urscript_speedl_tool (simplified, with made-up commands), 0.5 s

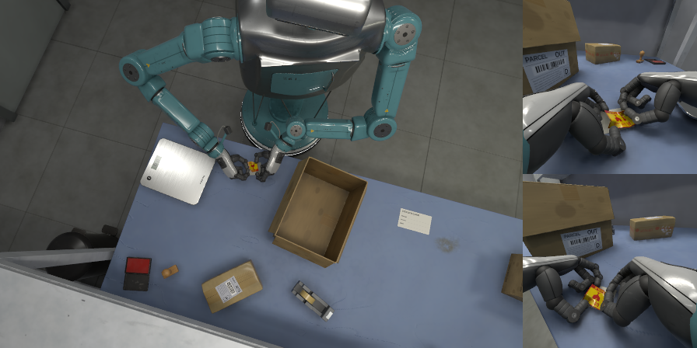R -54 1123 262, 72 69 5, 8 -1 -100, 0, tips 18 39 105, 19 51 108, 7 45 63. L -32 1130 269, -71 70 -5, -6 1 100, 20, tips 17 -22 106, 17 -71 106, 6 -44 68. Camera 1128, -1 98 21, 100 1 0

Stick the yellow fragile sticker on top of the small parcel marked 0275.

right: speedl(in_tool([0.003, 0.003, -0.041, 0.00, 0.00, 0.00]), a=5)
right: rq_move(255)
right: set_thumb([0.000, 0.000, 0.000])
right: set_index([0.000, 0.000, 0.000])
right: set_middle([0.000, 0.000, 0.000])
left: speedl(in_tool([-0.003, 0.000, 0.001, 0.00, 0.00, 0.00]), a=5)
left: rq_move(193)
left: set_thumb([0.000, 0.002, 0.001])
left: set_index([-0.001, -0.002, 0.001])
left: set_middle([0.000, 0.000, 0.007])
